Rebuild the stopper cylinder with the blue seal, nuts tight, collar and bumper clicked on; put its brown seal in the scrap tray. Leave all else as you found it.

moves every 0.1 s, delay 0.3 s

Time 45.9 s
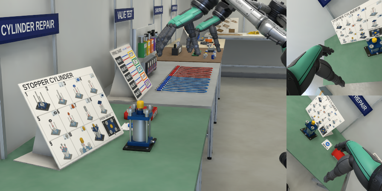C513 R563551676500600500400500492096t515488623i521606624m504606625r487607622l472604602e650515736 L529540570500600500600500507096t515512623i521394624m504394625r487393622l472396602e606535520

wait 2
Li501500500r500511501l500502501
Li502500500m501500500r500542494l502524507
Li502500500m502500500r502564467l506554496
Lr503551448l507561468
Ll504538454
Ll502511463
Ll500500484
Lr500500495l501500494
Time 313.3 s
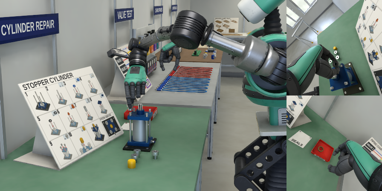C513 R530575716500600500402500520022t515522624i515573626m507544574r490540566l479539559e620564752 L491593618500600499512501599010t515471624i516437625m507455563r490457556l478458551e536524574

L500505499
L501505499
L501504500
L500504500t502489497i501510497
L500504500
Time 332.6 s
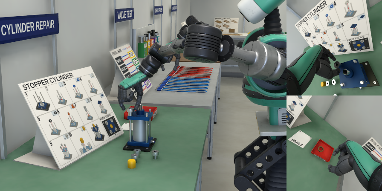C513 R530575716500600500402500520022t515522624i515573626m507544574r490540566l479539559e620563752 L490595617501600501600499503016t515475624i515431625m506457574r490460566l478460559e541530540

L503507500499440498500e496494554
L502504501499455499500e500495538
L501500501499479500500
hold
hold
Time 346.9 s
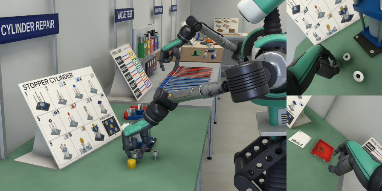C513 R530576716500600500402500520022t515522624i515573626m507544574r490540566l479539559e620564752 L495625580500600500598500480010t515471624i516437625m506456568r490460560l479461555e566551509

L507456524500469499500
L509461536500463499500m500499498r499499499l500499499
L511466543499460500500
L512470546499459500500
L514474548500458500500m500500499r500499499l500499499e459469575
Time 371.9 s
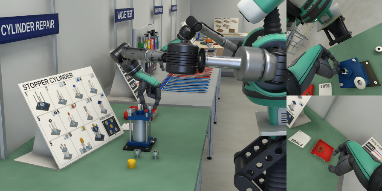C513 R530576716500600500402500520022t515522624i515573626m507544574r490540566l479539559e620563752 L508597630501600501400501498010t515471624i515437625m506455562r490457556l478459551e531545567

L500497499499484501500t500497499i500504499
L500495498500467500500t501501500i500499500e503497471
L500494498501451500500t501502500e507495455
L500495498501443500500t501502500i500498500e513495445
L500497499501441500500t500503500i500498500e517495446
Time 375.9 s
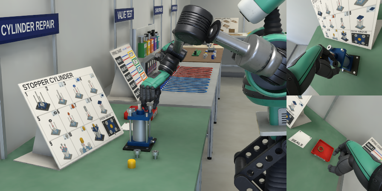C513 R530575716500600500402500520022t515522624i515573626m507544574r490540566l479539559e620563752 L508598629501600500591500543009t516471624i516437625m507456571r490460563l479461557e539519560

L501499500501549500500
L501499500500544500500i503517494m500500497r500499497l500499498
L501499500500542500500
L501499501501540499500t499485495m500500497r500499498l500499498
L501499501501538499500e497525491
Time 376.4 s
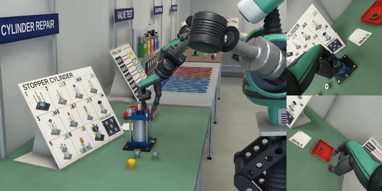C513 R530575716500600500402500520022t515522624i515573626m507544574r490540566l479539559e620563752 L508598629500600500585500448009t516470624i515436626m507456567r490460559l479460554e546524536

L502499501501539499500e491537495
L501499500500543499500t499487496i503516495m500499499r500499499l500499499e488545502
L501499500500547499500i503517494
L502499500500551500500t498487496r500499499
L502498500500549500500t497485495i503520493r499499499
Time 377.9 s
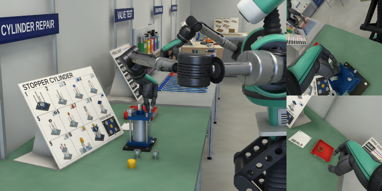C513 R530576716500600500402500520022t515522624i515573626m507544574r490540566l479539559e620563752 L508598630500600501445501417009t518470624i515436626m507455563r489457556l478458551e537549542

hold
Lt497486496i503515495
Lt499495499i501505499
L499498500t500501500i500499500
Lt500501500
Lt499502500i500499500
Lt499502500i500499500
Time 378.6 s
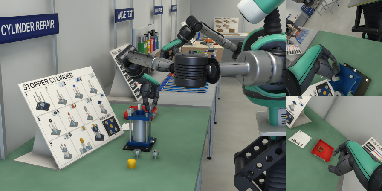C513 R530575716500600500402500520022t515522624i515573626m507544574r490540566l479539559e620563752 L508598629500600500433500426010t518471625i516437625m507455563r489457556l478458551e535550546

Lt499506500i500495500m500500502r500501501l500501501
Lt498505500i500494500m500501506r500501502l501503503
Lt498503500i500496500m500502507r500500505l500501504
Lm499501507r500501504l501502504
L500498500t498501500m499500506r500501507l501501506
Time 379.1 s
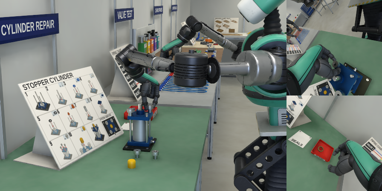C513 R530575716500600500402500520022t515522624i515573626m507544574r490540566l479539559e620563752 L508597629500600500433500426017t517475625i515432626m507455564r490458556l478458551e535549546

L500487500t498501500m500500502
L500476498500498500500t498501500m500500502r500501504
L501475489500487500500r500500502e508487482
L502480479500473500500m500500502l500500501e518487463
L503489468500461500500t501500500e530493447
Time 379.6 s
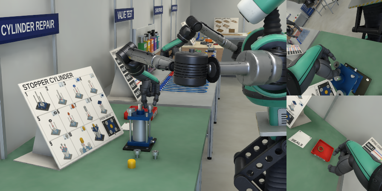C513 R530576716500600500402500520022t515522624i515573626m507544574r490540566l479539559e620563752 L508594629500600500433500426019t515477625i515429626m506457572r490459564l479461559e535549546

L504497461500454500500e540498441
L504504459501450500500e545500446
L504509461501449499500e548502452
L504517463500450499500
L504525464500450500500
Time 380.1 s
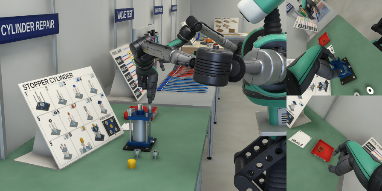C513 R530576716500600500402500520022t515522624i515573626m507544574r490540566l479539559e620563752 L509587615499600499490499401019t515477625i515429626m506457574r490459566l478461560e548544525

L503529465500450500500
L503531466500450500500
L502536473500456500500
L501539482499463500500
L500537491499473500500
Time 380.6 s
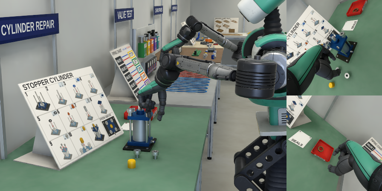C513 R530575716500600500402500520022t515522624i515573626m507544574r490540566l479539559e620563752 L512599595500600500574500433019t515477625i515429626m506457574r490459566l478461560e571548506

L499530498499483500500
L499518500499492500500
L500506499499497500500
hold
hold
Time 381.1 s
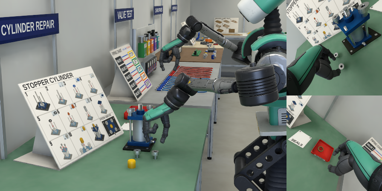C513 R530576716500600500402500520022t515522624i515573626m507544574r490540566l479539559e620563752 L512616589500600501598500478019t515477625i515429626m506457574r490459566l478461560e572552506

L500508500t500502500i500498500
L500517500
L500518500
L500515500
L501514500e495498503
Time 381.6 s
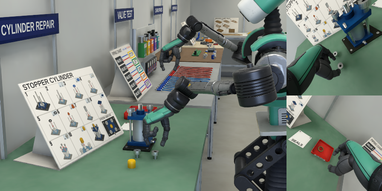C513 R530575716500600500402500520022t515522624i515573626m507544574r490540566l479539559e620563752 L512618588500600500598500480020t515478625i515428626m506457574r490459566l478461560e571553506

L501513500e495500504
L500507500
hold
hold
hold
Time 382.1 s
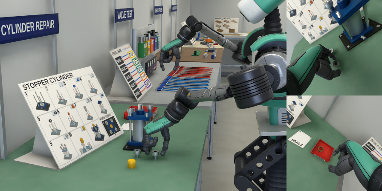C513 R530575716500600500402500520022t515522624i515573626m507544574r490540566l479539559e620563752 L513627588500600500598500480022t515479625i515427626m506457574r490459566l478461560e569554508

Lt500493500i500507500
Lt500488500i500512500
Lt500495499i500505499m500500499
Lt500491498i501509498m500500498r500500498l501499498
Lt501487496i502512496m500500497r500500497
Lt501488497m500500497l501500497
Lm500500497r500500497l501500497
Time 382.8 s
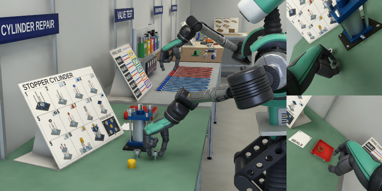C513 R530575716500600500402500520022t515522624i515573626m507544574r490540566l479539559e620563752 L513627589500600500598500480011t515472625i515435626m506457574r490459566l478461560e568554508

Lm500500497r500500497
L500491500m500500497l500500498
L500476500500499500500i501510497m500500497r500500497l500500498
L500461500500495500500
L500452501500489500500m500500497r500499497l500499498
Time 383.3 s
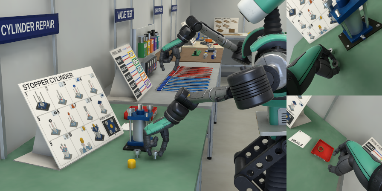C513 R530575716500600500402500520022t515522624i515573626m507544574r490540566l479539559e620563752 L513627589500600500598500480009t515470624i516436625m507457570r490460562l479461556e568554508

L497451508500480499500
L492456520500470499500m500500497r500499498l500499498e455480531
L487461531499463499500e439474551
L484465538499460500500
L483469542499459500500m500499499r500499499l500499499e447476572
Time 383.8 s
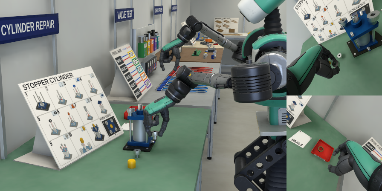C513 R530575716500600500402500520022t515522624i515573626m507544574r490540566l479539559e620563752 L512608590500600501600500496009t515470624i516436625m507457565r490459558l478460553e567550508

Re499501500 L484473544499458500500e459469579
L483480546499456500500e473462585
L482489547499456500500e486464587
L482496546500457500500e496474586
L483500542500460501500e503488578
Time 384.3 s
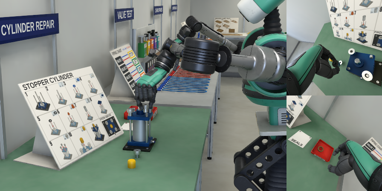C513 R530576716500600500402500520022t515522624i515573626m507544574r490540566l479539559e620563752 L503590609501600500577499563009t515470624i515436625m507456563r490458556l478458551e539536541

L487505532500471501500e504502558
L494514517501486501500
L498516505
L499508499
L500502499
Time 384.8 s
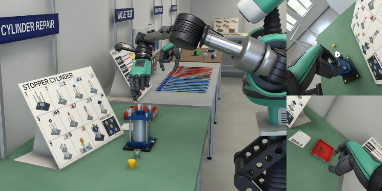C513 R530576717500600500402500520022t515522624i515573626m507544574r490540566l479539559e620563752 L494589631501600499515501599009t515470624i515436625m507456563r490458556l478458551e536526583

L500500500500500500500
hold
hold
L500501500
L500503500
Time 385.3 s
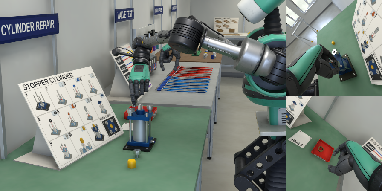C513 R530575716500600500402500520022t515522624i515573626m507544574r490540566l479539559e620563752 L494593632500600500512500599009t515470624i515436625m507456563r490458556l478458551e535529585

L500504501
L500505501
L500505500
L500505500
L500505500
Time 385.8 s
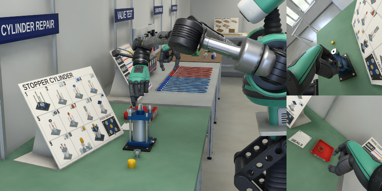C513 R530575716500600500402500520022t515522624i515573626m507544574r490540566l479539559e620563752 L494594632500600500512500599009t515470624i515436625m507456563r490458556l478458551e535530586

L501505500
L501504500
hold
L500500500
hold
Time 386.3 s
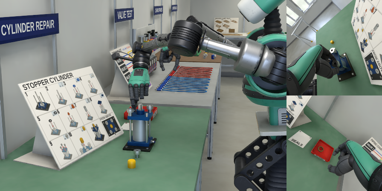C513 R530575716500600500402500520022t515522624i515573626m507544574r490540566l479539559e620563752 L494597633500600500512500599009t515470624i515436625m507456563r490458556l478458551e535531586

L500500500
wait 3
L500500500500501500500
L500500500500503500500t503485496i502515496m500499500r499499500
L500500500500507500500t503484495i502516495
L500500500500515500500
L499500500500533500500
L499500500500550500500e502482466
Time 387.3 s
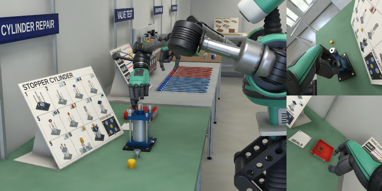C513 R530575716500600500402500520022t515522624i515573626m507544574r490540566l479539559e620563752 L494597633500600500514500599009t515470624i515436625m507455563r490458556l478458551e535531585

L499500499500558500500
L499500499500560500500e505488450
L499500500500560500500
L499500500501559500500e509501446
L499500500501560499500
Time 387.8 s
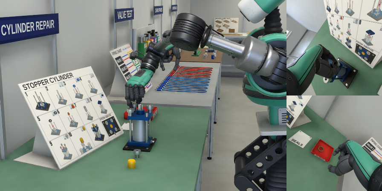C513 R530575716500600500402500520022t515522624i515573626m507544574r490540566l479539559e621563752 L494597632500600500573500568009t516469624i515436625m507455563r489457556l478458551e535525572

L500500500500559500500e512511452
L500500500500552500500
L500500501501546500500t500485496
L501500501501542499500
L501500500501541500500
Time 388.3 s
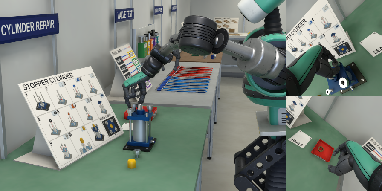C513 R530575716500600500402500520022t515522624i515573626m507544574r490540566l479539559e621563752 L494597632501600499597499475009t516469624i515436625m507455563r489457556l478458551e540526545

L501500501500541500500e495529496
L501500500500541500500
L501500500500544500500
L501500500500547500500
L501500500500552499500
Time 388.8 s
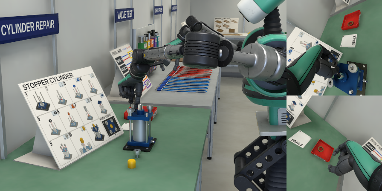C513 R530575716500600500402500520022t515522624i515573626m507544574r490540566l479539559e620563752 L493597632500600500541500409009t515469624i515435625m507455563r489457556l478458551e541537537

L501500500500557500500
L501500501500560500500e485507559
L501500501500560500500
L501500501499560500500
L501500501499561501500e503494574
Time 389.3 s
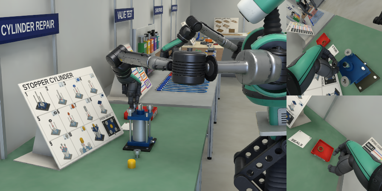C513 R530576716500600500402500520022t515522624i515573626m507544574r490540566l479539559e620563752 L493597632500600500453500412009t514469624i515435625m507455563r489457556l478458551e534549551

L501499501498546501500
L501499500498521501500
hold
Lt500483494
Lt500484495i502514496
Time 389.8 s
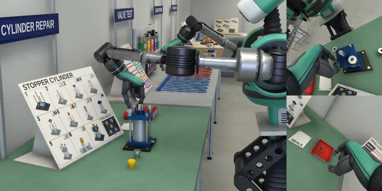C513 R530575716500600500402500520022t515522624i515573626m507544574r490540566l479539559e620563752 L493597633501600502401501490009t516470624i515436625m507455563r489457556l478458551e532548585

L500499500499496501500t500492498i501507498
L500498500499490501500t501500500i500499500
L499497499499474501500t501501500e496496471
L499496498499455501500t501501500i500498500
L499495497499443501500t501502500i500498500
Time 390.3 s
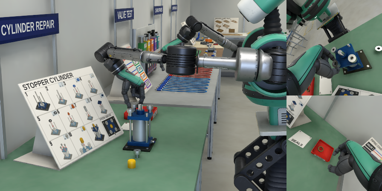C513 R530576716500600500402500520022t515522624i515573626m507544574r490540566l479539559e620563752 L493597633501600501400501499010t515471624i515437625m507455563r489457556l478458551e532548586

L500495498500439500500t501502500i500497500e506494428
L500497498501438501500t500502500i500499500e512491431
L500498499501438501500i500499500m500501505r500502503l501502504
L501498499502442501500t499501500i500499500m500501506r500501503l500501503e518486451
L500498500502449501500m500500506r501502507l501502506e518476465
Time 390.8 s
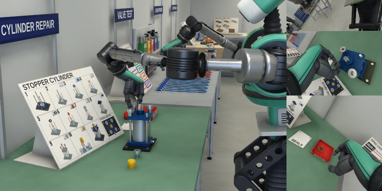C513 R530575716500600500402500520022t515522624i515573626m507544574r490540566l479539559e620563752 L493596633500600499432499427015t516474625i515433625m507455563r489457556l478458551e532547560

L500499499501454501500m500500503l500500503
L500499499501456501500m499500502r500500504l500500503e512470490
L500499500501458501500m499500502r500500502l500500502
L500499500501460501500m500500502r500500502
L501499500500458501500m500500502e501484509
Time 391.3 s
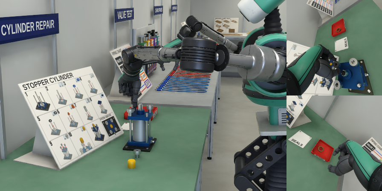C513 R530575716500600500402500520022t515522624i515573626m507544574r490540566l479539559e621563752 L493595633500600499516499401017t516475625i515432625m507456569r490459562l478460556e540537539

L500499499500455501500m500500502l501500501
L500499500500451501500m500500502
L500499500500446500500e491484540
L500499501499442500500m500500502
L500499501499440501500e490493556
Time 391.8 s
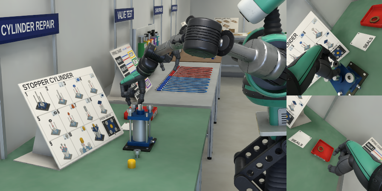C513 R530575716500600500402500520022t515522624i515573626m507544574r490540566l479539559e620563752 L493595632501600500586499449017t515475625i515431625m506456572r490459565l478461559e542526541

L501501501499439501500
L501501500499439500500e493508556
L502502500499439499500
L502503501499440499500e497519547
L502504501499449499500
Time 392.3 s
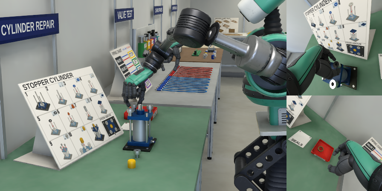C513 R530576716500600500402500520022t515522624i515573626m507544574r490540566l479539559e620563752 L493595632500600501586500550016t515475625i515431625m506456574r490459566l479460559e537522565

L502503500499472499500
hold
L501499499500499500500
hold
hold
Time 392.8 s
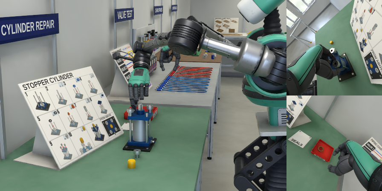C513 R530576716500600500402500520022t515522624i515573626m507544574r490540566l479539559e620563752 L494597633500600500513500599017t515475625i515431625m506456574r490459566l479460559e535530585

L499500501500501500500t500495500i500503500
L499500500500503500500t500494500i500504500
L500500500500508500500
L500500499500515500500t499500500i500504500
L500500499500532500500t500497499i500503499e502485480
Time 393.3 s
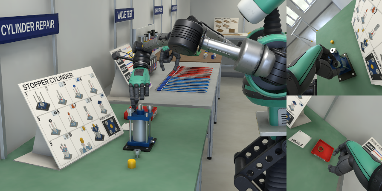C513 R530575716500600500402500520022t515522624i515573626m507544574r490540566l479539559e620563752 L494597632500600500512500599016t515474625i515432625m506456574r490459566l479460559e535530585

L499500499500550500500t500490497i501509498m500500498r500500499l500500499
L499499499500559500500t501483495i502514496m500500497r500500497l500500497
L500499499500560500500t501482494i503515495m500500497e505488451
L499498499500560500500i503515495m500500497r500500497
L499498499500560500500i502515495m500500497r500500497l501499498e509500445
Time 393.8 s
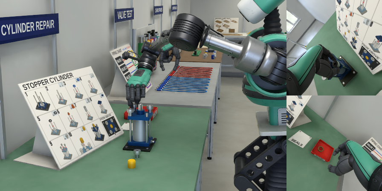C513 R530575716500600500402500520022t515522624i515573626m507544574r490540566l479539559e620563752 L493597632500600500556500583010t516471624i515435625m506456574r490459565l479460559e536525577

L499498499501560500500m500500497l501499498e511506446
L499498500501559500500m500500497r500500497l500499498
L499498500501552500500e509514463
L499498500501545500500t500483495m500500497r500499497l500500498
L500498500501541500500
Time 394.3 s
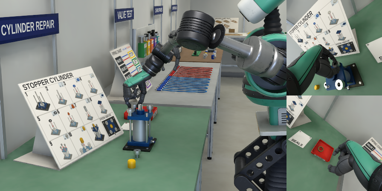C513 R530575716500600500402500520022t515522624i515573626m507544574r490540566l479539559e620563752 L493597632501600499599499486009t516470624i515436625m506456569r490459561l479460555e540523550

L500498500502540500500m500500497l500499498
L499498500502540499500i503516495m500500497r499499498e495528494
L499498500501540499500e491535502
L500498501500544500500
L500498501500548500500
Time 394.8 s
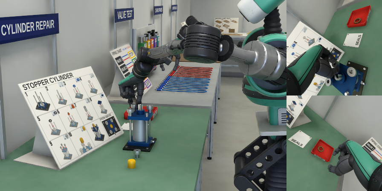C513 R530576716500600500402500520022t515522624i515573626m507544574r490540566l479539559e620563752 L493597632500600499555499416009t516469624i515436625m507456565r491459557l479459552e542532538

L501498501500553500500
L501498501500558500500e484512547
L501498501500560500500
L501498502500561500500e489501568
L502498502499561500500
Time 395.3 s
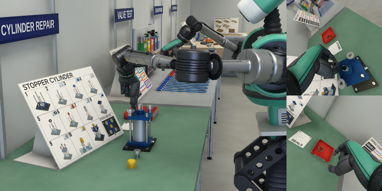C513 R530575716500600500402500520022t515522624i515573626m507544574r490540566l479539559e620563752 L493597632500600499474499404009t516469624i516436625m507456563r490458556l478458551e535547546

L502498502498561500500
L502497501498545500500e506492556
L502497501498521500500
hold
hold
